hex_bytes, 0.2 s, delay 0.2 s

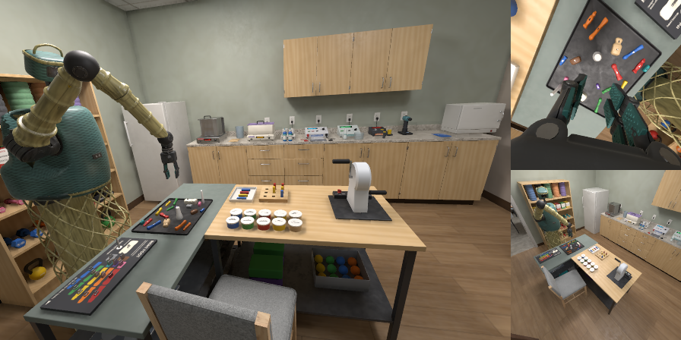R -541 435 1244, 0 100 0, -99 -1 -13, 42. Base. Camera 712, -2 33 94, 100 6 0

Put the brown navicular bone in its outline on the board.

7F27418017F67F79D5A01800800800
